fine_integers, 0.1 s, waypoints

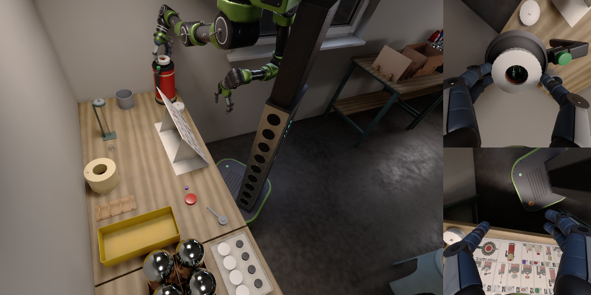R 224 -46 169, 0 0 -100, -94 33 0, 92, tips 0 -55 146, 12 54 147, -12 54 147. L 673 -56 305, 0 0 -100, -1 100 0, 78, tips 0 48 145, 12 -48 146, -12 -47 146. Base. Camera -265 960 1041, 27 -61 -74, -85 -51 11
22373,-4562,16899,18180,-25612,-40,9169,0,-5520,14555,1151,5361,14671,-1152,5357,14668,67297,-5595,30511,-147,31387,-3,7824,0,4777,14536,1151,-4781,14629,-1152,-4733,14647,0,0,0

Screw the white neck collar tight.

22369,-4523,16902,18175,-25605,-16,9192,0,-5543,14553,1152,5359,14639,-1151,5391,14665,67312,-5567,30294,6673,30687,-8,6266,0,4557,14537,1152,-4486,14625,-1151,-4468,14662,27,-22,-7
